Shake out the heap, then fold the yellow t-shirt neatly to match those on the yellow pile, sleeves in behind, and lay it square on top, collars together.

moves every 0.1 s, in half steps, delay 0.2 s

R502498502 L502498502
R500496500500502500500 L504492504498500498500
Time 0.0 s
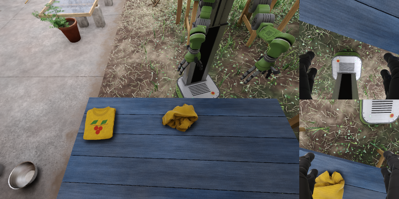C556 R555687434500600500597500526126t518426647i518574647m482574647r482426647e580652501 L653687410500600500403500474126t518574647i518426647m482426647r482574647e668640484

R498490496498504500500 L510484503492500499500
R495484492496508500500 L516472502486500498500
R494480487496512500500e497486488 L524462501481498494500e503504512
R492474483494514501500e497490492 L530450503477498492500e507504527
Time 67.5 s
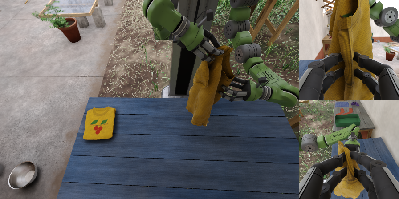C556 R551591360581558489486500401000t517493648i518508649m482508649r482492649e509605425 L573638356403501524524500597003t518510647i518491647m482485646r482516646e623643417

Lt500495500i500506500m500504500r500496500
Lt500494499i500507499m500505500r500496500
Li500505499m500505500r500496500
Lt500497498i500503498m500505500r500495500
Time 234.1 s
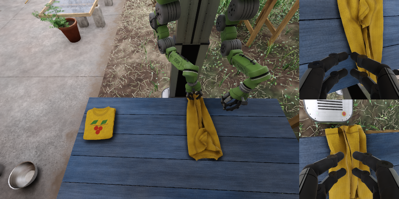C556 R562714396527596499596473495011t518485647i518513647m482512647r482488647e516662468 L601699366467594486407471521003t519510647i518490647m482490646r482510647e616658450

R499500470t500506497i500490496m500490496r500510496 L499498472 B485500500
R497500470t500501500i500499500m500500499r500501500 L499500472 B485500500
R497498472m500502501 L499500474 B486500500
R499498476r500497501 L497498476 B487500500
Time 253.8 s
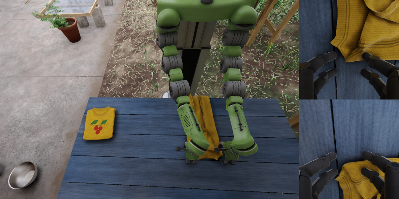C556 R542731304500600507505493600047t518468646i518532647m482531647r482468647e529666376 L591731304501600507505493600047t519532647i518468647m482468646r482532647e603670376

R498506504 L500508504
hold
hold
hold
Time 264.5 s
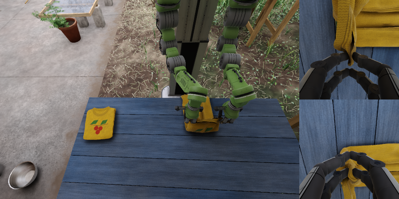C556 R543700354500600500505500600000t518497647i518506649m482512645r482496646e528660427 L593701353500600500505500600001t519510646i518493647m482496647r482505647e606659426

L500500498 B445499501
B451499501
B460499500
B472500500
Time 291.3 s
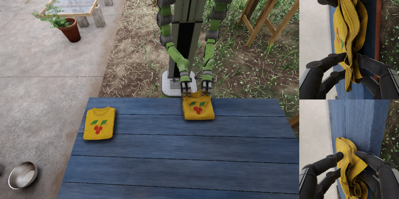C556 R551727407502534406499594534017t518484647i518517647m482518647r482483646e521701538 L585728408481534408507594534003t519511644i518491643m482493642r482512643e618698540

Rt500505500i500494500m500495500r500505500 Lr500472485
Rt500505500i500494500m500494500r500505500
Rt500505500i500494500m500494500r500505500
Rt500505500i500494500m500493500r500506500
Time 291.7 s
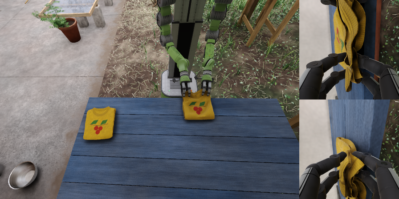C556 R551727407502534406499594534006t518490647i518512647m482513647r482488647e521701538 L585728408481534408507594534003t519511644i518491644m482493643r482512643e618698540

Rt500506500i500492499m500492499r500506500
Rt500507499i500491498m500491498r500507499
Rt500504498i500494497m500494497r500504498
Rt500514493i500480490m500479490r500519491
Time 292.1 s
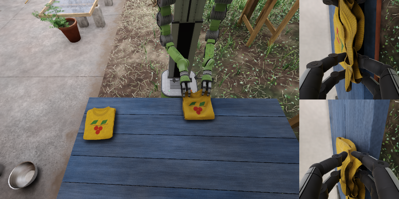C556 R551727407502534406499594534003t518491649i518510649m482512649r482489648e521701538 L585728408481534408507594534003t519511644i518491644m482493643r482512643e618698540

Rt500524486i500466480m500466480r500532481
Rt500531481i500457471m500456471r500541472
hold
Rm500457471
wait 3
R500500502
hold
hold
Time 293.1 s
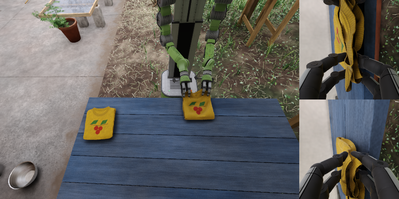C556 R551727407502534406499594534001t518493648i518510648m482511648r482491647e521701538 L585728408481534408507594534003t519511644i518491644m482493643r482512643e618698540

R498500502
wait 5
R500500502
hold
hold
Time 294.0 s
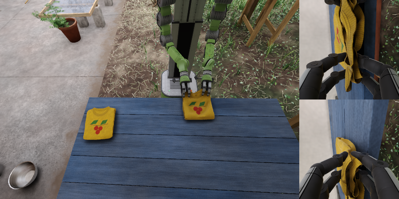C556 R551727407502534406499594534001t518493648i518510648m482511648r482491647e521701538 L585728408481534408507594534003t519511644i518491644m482493643r482512643e618698540

hold
R498492502502500500500 L500492502502500500500
R496486500506500499500 L500486502504500500500
R494480499508502499500 L500478500508500499500
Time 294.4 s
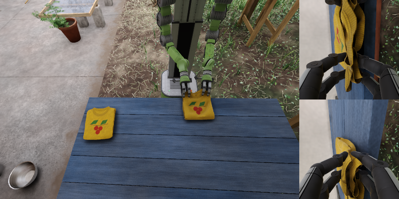C556 R551727407502535406499594535001t518493648i518510648m482511648r482491647e521701538 L585727408481535408507594534003t519511644i518491644m482493643r482512643e618698540

R494474499512500501500 L500472498512500501500t500478489
R494470501514500500500 L500466496514500500500
R494464499516500500500 L500462498516500500500m500528483
R496460496518500500500 L500460496518500500500i500531481r500471484
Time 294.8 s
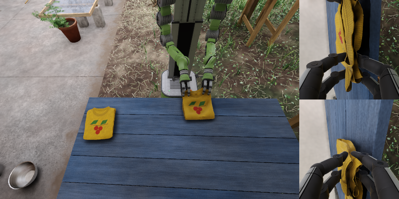C556 R549722407502542409499591542001t518493648i518510648m482511648r482491647e522699536 L585722407481542412507591542003t519510644i518491644m482493643r482512643e617696538

R499458494518500500500r500540473 L499458494518500498500
R499458494516500500500 L499456492516500498500
R499458494516500498500 L499456492516500500500
R500458496518500498500 L499456492518500500500
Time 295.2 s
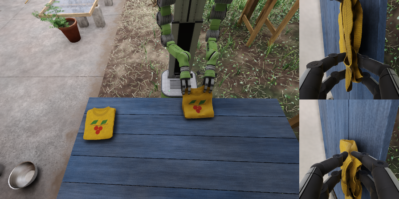C556 R549714406502554416499584554001t518493648i518510648m482511649r482491647e524696530 L585713406481554418508584553003t519511645i518491644m482494643r482513644e615693531

R500458496518500500500 L501456494518500500500i500531481
R499458494516500500500 L501456494516500500500
R499458494516500500500 L499454494516500500500t500477487
R500458496516500500500 L499454494514500498500
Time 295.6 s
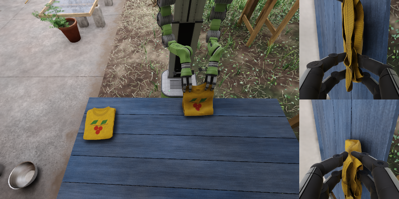C556 R549706404502564423500577564001t518493648i518510648m482511649r482492647e526692522 L585704404481564425507577564003t519511645i518492644m482494642r482513644e614689523

R500458498514500500500 L499456494514500498500r500470483
R500456498512500501500 L500456496512500501500
R500454498512500499500m500456470 L500456496512500501500
R500456498512502499500 L500456496512500499500
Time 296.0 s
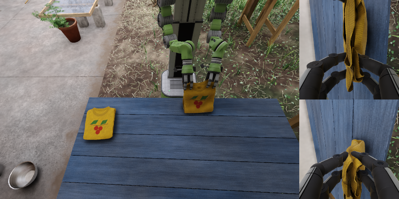C556 R549697403502572430499570572001t518493647i518510648m482512649r482492647e528687513 L585695403481571432508570571003t519511645i518492644m482494642r482513644e612683514

R498458498512502501500 L500454496512500499500
R500456498512500501500 L500456496512500501500
R500456498512500501500 L502456496512498501500
R500456498512500499500 L500456496512498499500
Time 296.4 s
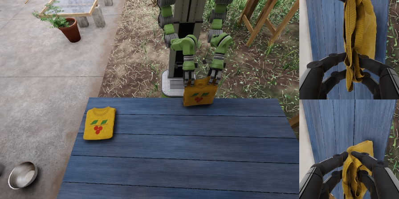C556 R549688403502578437500563578001t518493647i518510648m482512649r482492647e530680505 L585686402481577439508563577003t519511645i518492644m482494642r482513644e610676506

R500456500510500499500 L500456498510500499500
R498456502508500499500 L500456500508500501500
R500456504506500499500 L500456502506500501500
R500456504506500501500 L500456504506500499500
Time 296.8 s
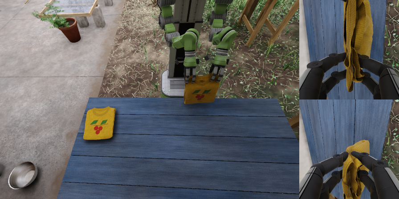C556 R549678402503582443501557582001t518493647i518510648m482512649r482492647e531672499 L585677401482581445508557582003t519511645i518492644m482494642r482513644e609668499

R500456504506500501500r500538474 L500456504506500499500
R501456506506500499500 L498456504506500499500
R499456506506500499500 L498456504506500499500
R498460504i500457470 L498460504
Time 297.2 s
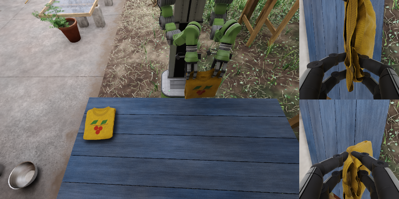C556 R549669403502585447500553585001t518493647i518510648m482512649r482492646e532664495 L585668401482584449508553584003t519511645i518492643m482494642r482513644e608660495

R500466504504500500500 L500466504504500502500
R500474504 L500474504
R500482502502500500500 L500480502502500500500
R498492502
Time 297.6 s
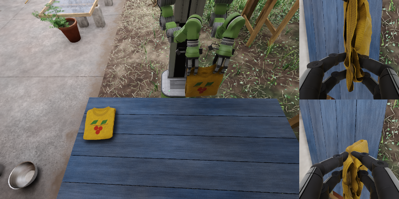C556 R549662404503586449501551586001t518493647i518510648m482512649r482493646e533658492 L585660402481585451508551586003t519511645i518492643m482494642r482513644e608654492

hold
R500498504
L500498504
hold
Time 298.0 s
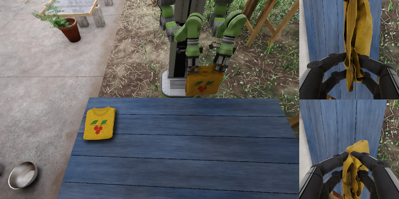C556 R549661404502586450500550586001t518493647i518510648m482512649r482493646e533657492 L585659402482586452508550586003t519511645i518492643m482494642r482513644e608653492

hold
hold
hold
R500496504 L500496504
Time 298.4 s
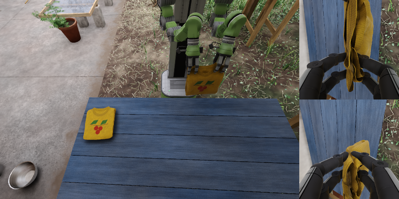C556 R549661404502586450500550586001t518493647i518510648m482512649r482493646e533657492 L585659402482586452508550586003t519511645i518492643m482494642r482513644e608653492

hold
hold
hold
R498500502
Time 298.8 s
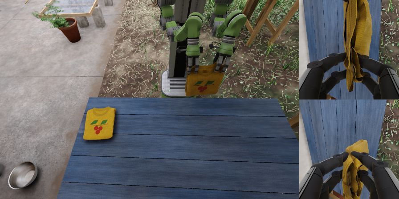C556 R549661404502586450500550586001t518493647i518510648m482512649r482493646e533657492 L585659402482586452508550586003t519511645i518492643m482494642r482513644e608653492

hold
hold
hold
hold
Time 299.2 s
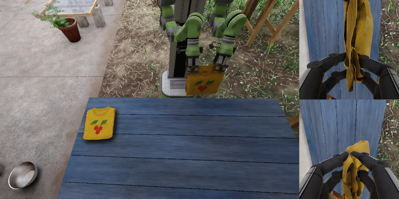C556 R549661404502586450500550586001t518493647i518510648m482512649r482493646e533657492 L585659402482586452508550586003t519511645i518492643m482494642r482513644e608653492

hold
hold
B500497500
B501492500
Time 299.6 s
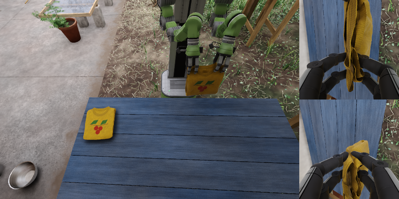C556 R549661404502586450500550586001t518493647i518510648m482512649r482493646e533657492 L585659402482586452508550586003t519511645i518492643m482494642r482513644e608653492

B502486501
B503479501
B504473501
B505469501
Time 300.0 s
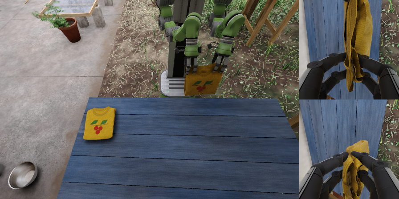C556 R544661403502586450500550586001t518493647i518510648m482512649r482493646e527657491 L580659402481585452508550586003t519511645i518492643m482494642r482513644e602653492

B505464501
B506459501
B507454502
L496498502 B507450502
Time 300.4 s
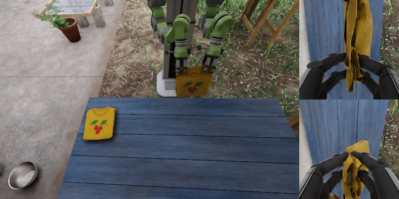C556 R528661402503586450500550586001t518493647i518510648m482512649r482493646e511657490 L565659400482586452507550586003t519511645i518492643m482494642r482513644e587653490

B508446502
B508442502
R496498502 B509440502
B509437503
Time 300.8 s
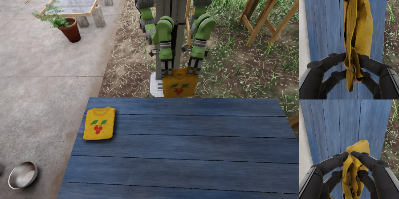C556 R505661399503586450499550586001t518493647i518510648m482512649r482493646e488657487 L542659398482586451507550586003t519511645i518492643m482494642r482513644e564653488

B510435503
B510433503
B510433502
B510432502
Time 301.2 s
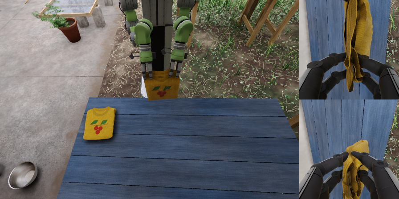C556 R478661395503586450499550586001t518493647i518510648m482512649r482493646e460657483 L514659394483586451506550586003t519511645i518492643m482494642r482513644e535653485

B510432502
B510432503
B509433503
B509435503
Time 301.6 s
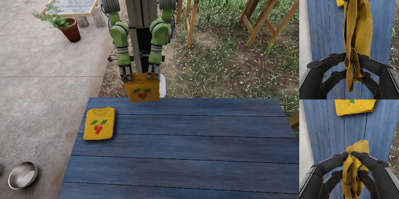C556 R449661392504586450498550586001t518493647i518510648m482512649r482493646e430657479 L485659391483586451506550586003t519511645i518492643m482494642r482513644e506653482

B509437502
B509439502
B509442502
B508446502
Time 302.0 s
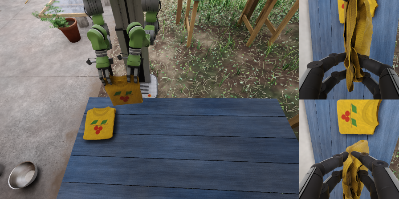C556 R421661388504586450498550586001t518493647i518510648m482512649r482493646e403657475 L458659388483586451505550586003t519511645i518492643m482494642r482513644e478653478

B507449502
B507454502
B506458502
B505463501
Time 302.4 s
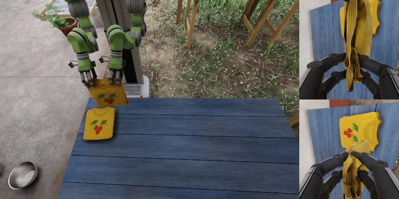C556 R399661385505586450497550586001t518493647i518510648m482512649r482493646e380657472 L436659384484586451505550586003t519511645i518492643m482494642r482513644e456653476

B504468501
B504474501
B503479501
B503484501
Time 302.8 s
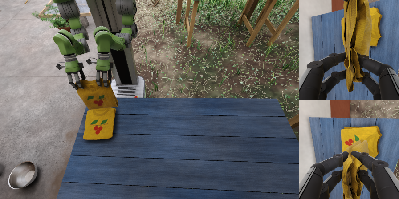C556 R385661383505586450497550586001t518493647i518510648m482512649r482493646e366657470 L422659383484586451504550586003t519511645i518492643m482494642r482513644e441653474

B502490500
hold
hold
hold
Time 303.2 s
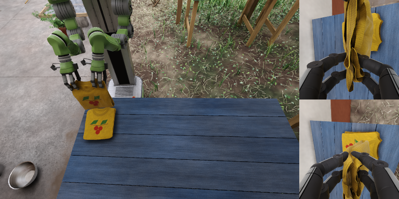C556 R381661382505586450497550586001t518493647i518510648m482512649r482493646e361657469 L417659382484586451504550586003t519511645i518492643m482494642r482513644e437653473

hold
hold
hold
hold
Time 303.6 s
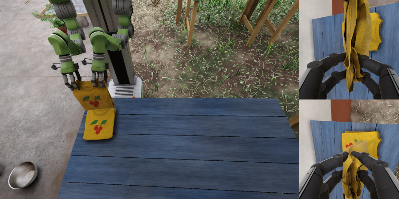C556 R382661382505586450496550586001t518493647i518510648m482512649r482493646e362657469 L418659382484586451504550586003t519511645i518492643m482494642r482513644e437653473

hold
hold
hold
hold
